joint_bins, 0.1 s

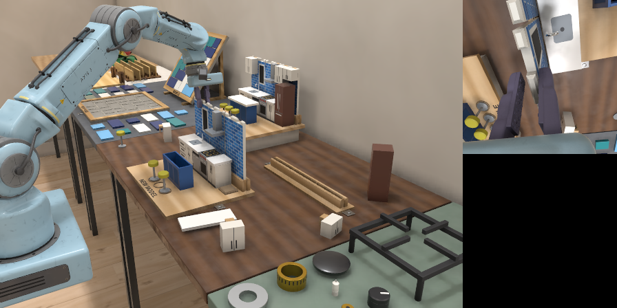R joints -28 52 6 57 -46 96 -83, 626 291 200, -1 -25 -97, -100 0 1, 17. Torso joints 583. Base. Camera 88 -906 568, 44 82 -38, 88 -48 -2

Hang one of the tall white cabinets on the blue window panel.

128 126 127 127 127 132 125 59 128 128 128 128
